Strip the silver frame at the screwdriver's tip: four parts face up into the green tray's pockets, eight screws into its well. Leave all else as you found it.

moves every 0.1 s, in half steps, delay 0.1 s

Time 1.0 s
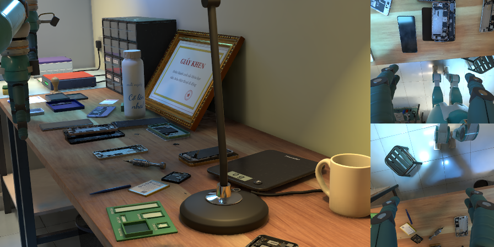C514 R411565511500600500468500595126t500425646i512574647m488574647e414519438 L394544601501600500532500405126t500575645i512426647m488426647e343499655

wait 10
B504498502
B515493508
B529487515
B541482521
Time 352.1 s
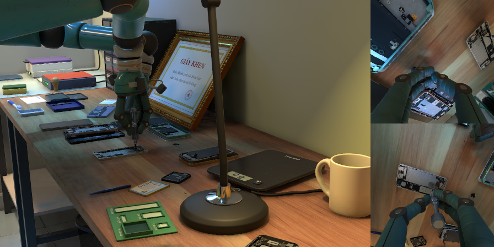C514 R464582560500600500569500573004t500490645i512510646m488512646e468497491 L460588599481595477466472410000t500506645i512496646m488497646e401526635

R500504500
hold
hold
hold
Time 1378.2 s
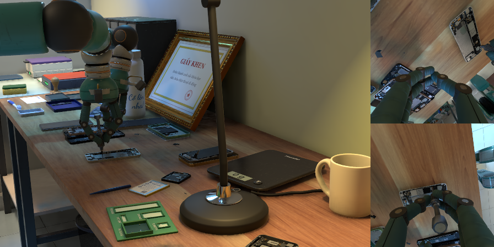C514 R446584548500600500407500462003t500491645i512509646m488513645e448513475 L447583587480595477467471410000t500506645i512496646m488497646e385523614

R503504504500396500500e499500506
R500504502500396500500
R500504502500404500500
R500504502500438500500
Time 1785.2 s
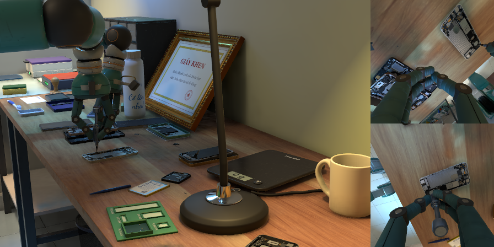C514 R442581549500600499599500512004t500490645i512509646m488513646e447511476 L443583586480595477467471410000t500506645i512496646m488497646e382523619

R504500501502606500500t500515493i500494498
R504500501500608500500t500517492i500492497m500480491
R502500502500608500500t500519490i500490496m500478490e499494506
R502500502500600500500t500521489i500489495m500477489
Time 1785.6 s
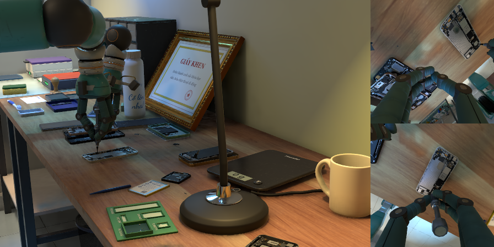C514 R442582549500600500584500446003t500490645i512509646m488513646e447511476 L443583586480595477467471410000t500506645i512496646m488497646e382523619

R504506499500562500500
R504514499500522500500i500490496
R502512500t500518490i500492496m500479490
R500510500500500500500t500514493i500495498m500482492
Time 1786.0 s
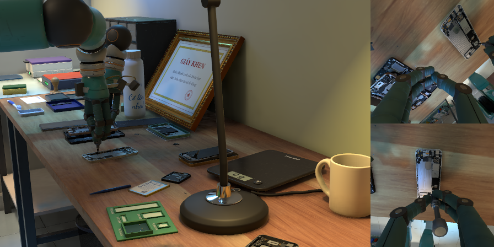C514 R443583549500600500559500419003t500491645i512509646m488513646e447511476 L443583586480595477467471410000t500506645i512496646m488497646e382523619

R500506500
R500504500i500495498
R500504500
R500506500
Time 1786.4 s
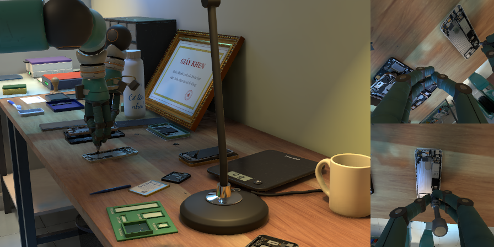C514 R443584549500600500558500419004t500490645i512509646m488513646e447511476 L442583586480595477467471410000t500506645i512496646m488497646e382523619

Rt500517492i500493497m500481491
Rt500519490i500491496m500479490
Rt500521489i500490496m500478489
hold
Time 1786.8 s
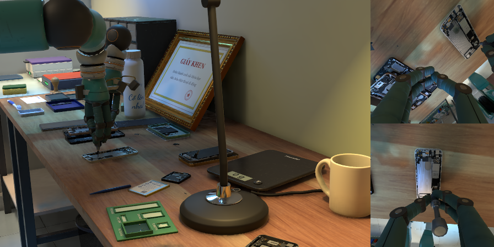C514 R443584550500600500559500419003t500491645i512509646m488513645e447512476 L442583586480595477467471410000t500506645i512496646m488497646e382523619

hold
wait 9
R498504500500476500500
R498504500500450500500
R498504500500430500500
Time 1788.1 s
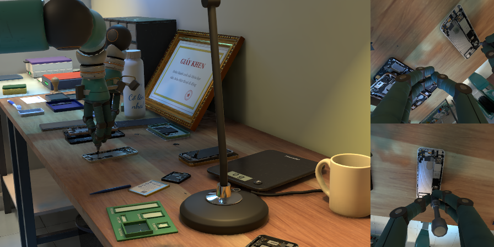C514 R443584550500600500571500430003t500491645i512509646m488513645e447512476 L442583586480595477467471410000t500506645i512496646m488497646e382523619

R496504501500420500500e500498500
R496504501500416500500
R496504501500414500500
R496504499500414500500
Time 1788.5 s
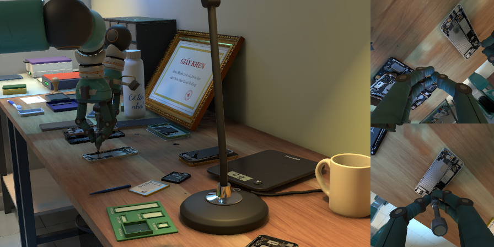C514 R442584550500600500597500475003t500491645i512509646m488513645e447512477 L442583586480595477467471410000t500506645i512496646m488497646e382523619

R496504499498414500500e500500500
R497504496498414500500
R497504496500412500500
R497504496500412502500
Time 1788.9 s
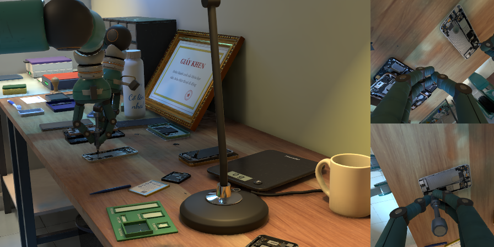C514 R442584549500600500590500544003t500491645i512509646m488513645e447512476 L442583586480595477467471410000t500506645i512496646m488497646e382523619

R499504496500420502500e500498498
R500504498500450500500
R500504498500480500500
hold
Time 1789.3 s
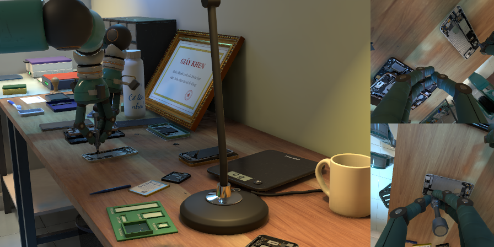C514 R441584549500600500567500574003t500491645i512509646m488513645e447512476 L442583586480595477467471410000t500506645i512496646m488497646e382523619

hold
hold
hold
hold
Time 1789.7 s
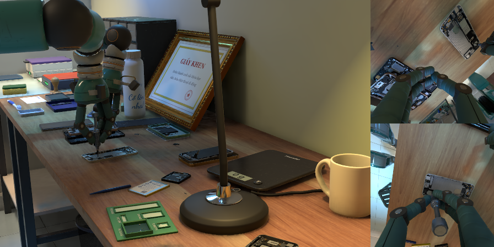C514 R441584549500600500567500574003t500491645i512509646m488513645e447512476 L442583586480595477467471410000t500506645i512496646m488497646e382523619

hold
hold
hold
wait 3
R500504500498494500500
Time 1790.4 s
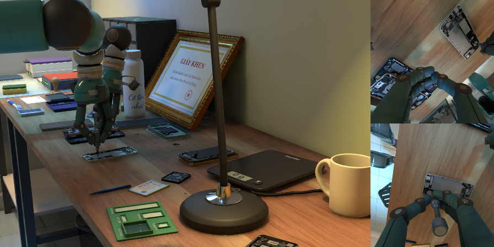C514 R441584549500600500567500574003t500491645i512509646m488513645e447512476 L442583586480595477467471410000t500506645i512496646m488497646e382523619

R500504498498470500500
R500504498500442500500
R501504496500418500500
R501504494500402500500e501500494
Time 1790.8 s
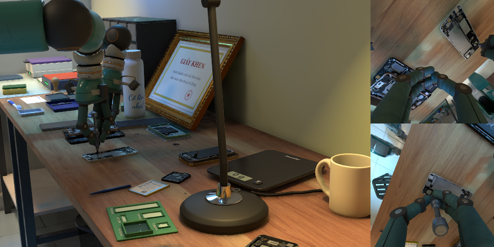C514 R441584549500600500543500590003t500491645i512509646m488513645e447512476 L442583586480595477467471410000t500506645i512496646m488497646e382523619

R501504494498396500500
R503504495498394500500
R504504497500394500500e500500498
R504502497500396500500
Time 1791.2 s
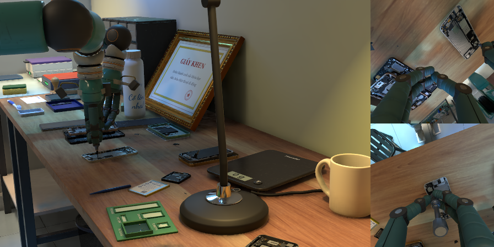C514 R442584548500600500470500595003t500491645i512509646m488513645e447512475 L442583586480595477467471410000t500506645i512496646m488497646e382523619

R504502497498396500500
R504502499498402500500
R502502500500438500500
R502502500500476500500
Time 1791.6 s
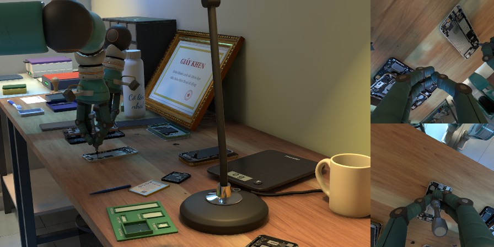C514 R443584548500600500413500550003t500491645i512509646m488513645e447513474 L442583586480595477467471410000t500506645i512496646m488497646e382523619

hold
R500502500
hold
hold
hold
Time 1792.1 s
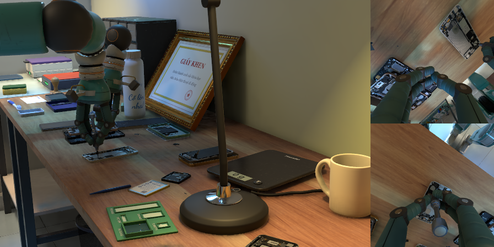C514 R443584548500600500412500548003t500491645i512509646m488513645e447513474 L442583586480595477467471410000t500506645i512496646m488497646e382523619

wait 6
R500498500
R500494500
R500494500t500518491i500492497m500480491
Rt500514493i500496498m500483492
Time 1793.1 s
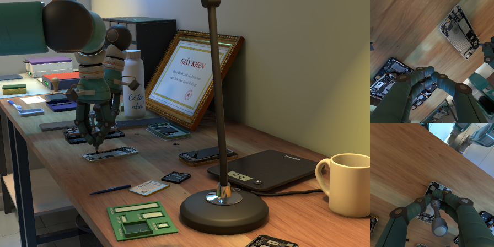C514 R443584547500600500412500548003t500490645i512509646m488513645e447513474 L443583586480595477467471410000t500506645i512496646m488497646e382523619

hold
hold
Ri500495498
R500502500
R500504500
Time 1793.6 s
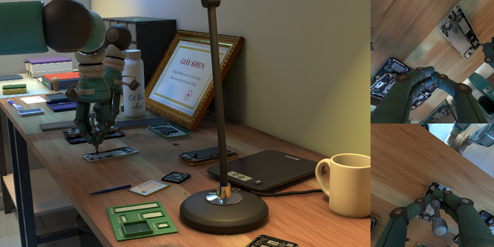C514 R443584547500600500412500548004t500490645i512509646m488513645e447513474 L443583586480595477467471410000t500506645i512496646m488497646e382523619

R500506500e500496500
R500504500
R500502500
hold
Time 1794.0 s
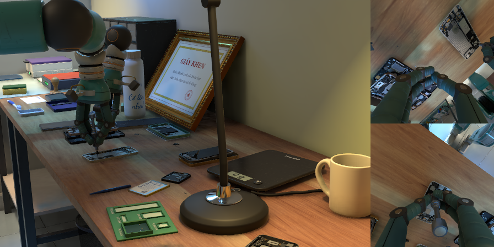C514 R443584548500600500412500548004t500490645i512509646m488513645e447512474 L442583586480595477467471410000t500506645i512496646m488497646e382523619

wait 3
Rt500517492i500493498m500481492
Rt500515493i500495498m500482492
Rt500517491i500493497m500481491
Rt500519490i500491496m500479490
Rt500521489i500490496m500478490
hold
Rm500478489
hold
hold
R500498500
R500494500
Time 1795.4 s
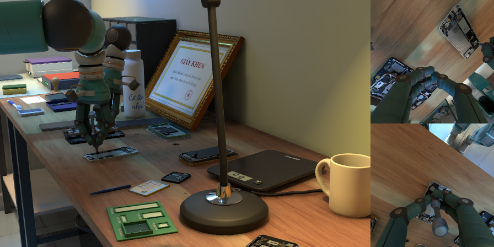C514 R443584547500600500412500548003t500491645i512509646m488513645e447512474 L442583586480595477467471410000t500506645i512496646m488497646e382523619

R500494500t500518491i500492497m500479491
Rt500514493i500495498m500483492
R502498502
R503498504
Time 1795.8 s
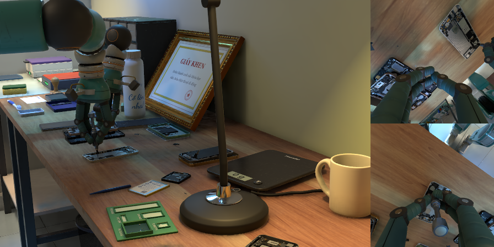C514 R443584547500600500412500548004t500490645i512509646m488513646e447512474 L443583586480595477467471410000t500506645i512496646m488497646e382523619

R501500504
R500504502
hold
R500504498
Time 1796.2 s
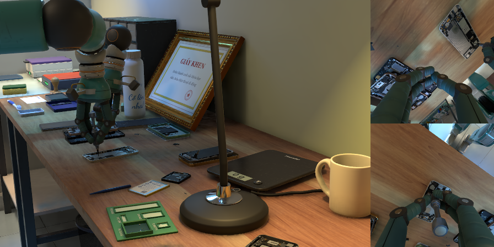C514 R443584548500600500412500548004t500490645i512509646m488513645e447512475 L443583586480595477467471410000t500506645i512496646m488497646e382523619

R500504500
R500504500
R500504500
Rt500517492i500493497m500481491
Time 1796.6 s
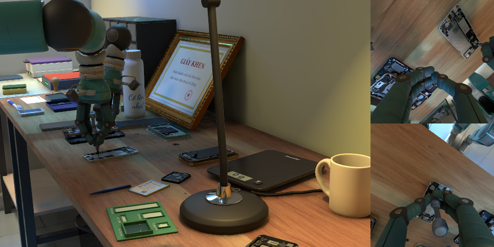C514 R443584548500600500412500548004t500490645i512509646m488513645e447512475 L442583586480595477467471410000t500506645i512496646m488497646e382523619

Rt500519490i500491496m500479490
Rt500521489i500490496m500478490
hold
hold
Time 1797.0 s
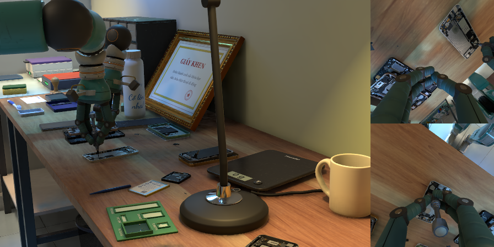C514 R443584548500600500412500548003t500491645i512509646m488513645e447512475 L442583586480595477467471410000t500506645i512496646m488497646e382523619

hold
hold
hold
hold
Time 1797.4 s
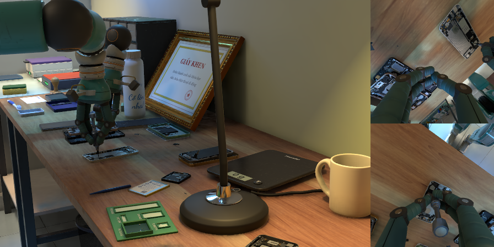C514 R443584548500600500412500548003t500491645i512509646m488513645e447512475 L442583586480595477467471410000t500506645i512496646m488497646e382523619

hold
hold
hold
hold
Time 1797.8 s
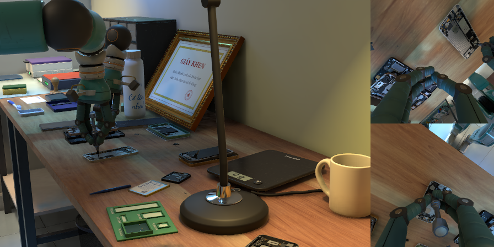C514 R443584548500600500412500548003t500491645i512509646m488513645e447512475 L442583586480595477467471410000t500506645i512496646m488497646e382523619

R500500500
R500498500
Rt500518491i500492497m500479491
Rt500514493i500495498m500482492
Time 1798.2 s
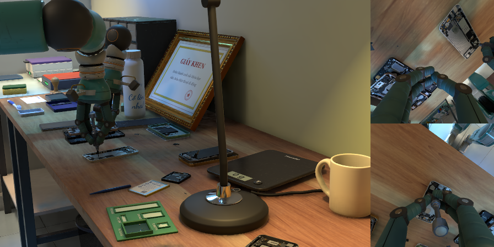C514 R443584548500600500412500548003t500491645i512509646m488513646e447512475 L443583586480595477467471410000t500506645i512496646m488497646e382523619

R500500500
R500502500
R500504500
R500504500
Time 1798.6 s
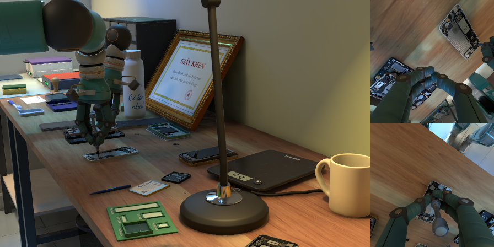C514 R443584548500600500412500548004t500490645i512509646m488513646e447512475 L443583586480595477467471410000t500506645i512496646m488497646e382523619

Rt500515493i500494498
Rt500517491i500492497m500480491
Rt500520490i500490496m500478490
Rt500521489m500477489
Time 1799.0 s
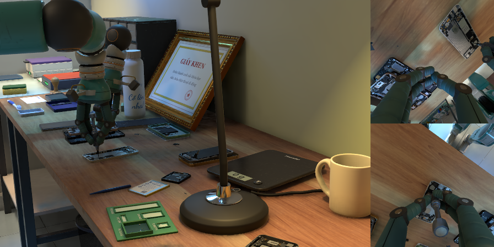C514 R443584548500600500412500548003t500491645i512509646m488513646e447512475 L442583586480595477467471410000t500506645i512496646m488497646e382523619

hold
hold
hold
hold
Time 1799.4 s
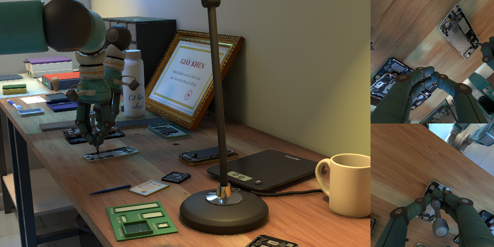C514 R443584548500600500412500548003t500491645i512509646m488513646e447512475 L442583586480595477467471410000t500506645i512496646m488497646e382523619

hold
hold
hold
hold
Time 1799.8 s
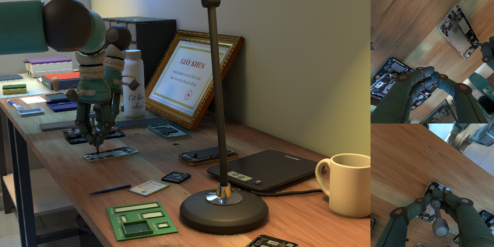C514 R443584548500600500412500548003t500491645i512509646m488513646e447512475 L442583586480595477467471410000t500506645i512496646m488497646e382523619

hold
hold
R502504500500476500500
R502504500500450500500
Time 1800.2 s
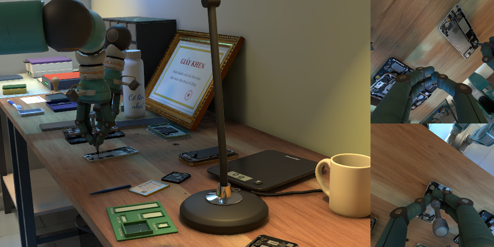C514 R443584548500600500410500543003t500491645i512509646m488513646e447512475 L442583586480595477467471410000t500506645i512496646m488497646e382523619

R502504500500432500500
R504504501498422500500e500498500
R504504501498416500500
R502504502500414500500
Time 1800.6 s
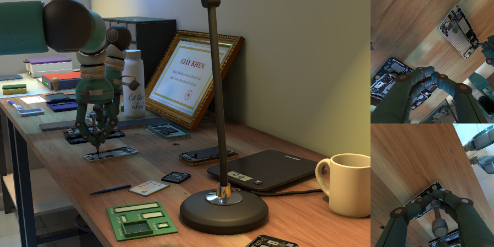C514 R444584548500600500401500490003t500491645i512509646m488513646e447512475 L442583586480595477467471410000t500506645i512496646m488497646e382523619

R502504502500414500500
R502504502500414500500e500500502
R501504504498414500500
R501504504498414500500
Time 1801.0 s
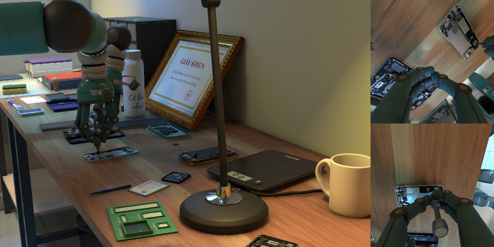C514 R444584549500600500426500433003t500491645i512509646m488513646e447513476 L442583586480595477467471410000t500506645i512496646m488497646e382523619

R501504504500414500500
R500504502500420500500e499498504
R500504500500450500500
R500504500500480500500
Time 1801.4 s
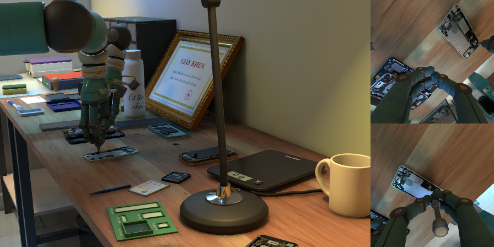C514 R444584550500600500469500405003t500491645i512509646m488513646e447512476 L443582586480595477467472410000t500506645i512496646m488497646e382523619

Rt500515493i500494498m500481492
R500504500t500516492i500493497m500481491
Rt500518491i500491496m500479490
Rt500520489i500490495m500477489
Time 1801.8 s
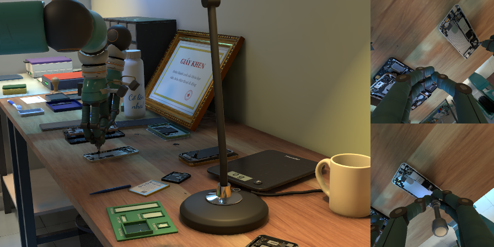C514 R444584550500600500471500404003t500491645i512509646m488513645e447513476 L442583586480595477467471410000t500506645i512496646m488497646e382523619

hold
hold
Ri500490496
hold
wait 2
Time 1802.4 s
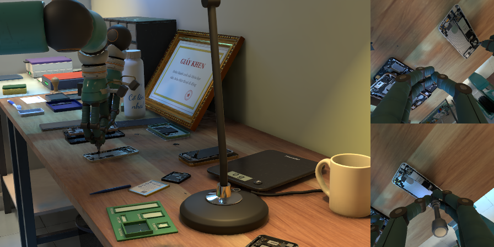C514 R444584550500600500471500404003t500491645i512509646m488513645e447513476 L442583586480595477467471410000t500506645i512496646m488497646e382523619

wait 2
R500500500
R500496500
R500488500
R500480500500508500500t500515493i500494498m500481492
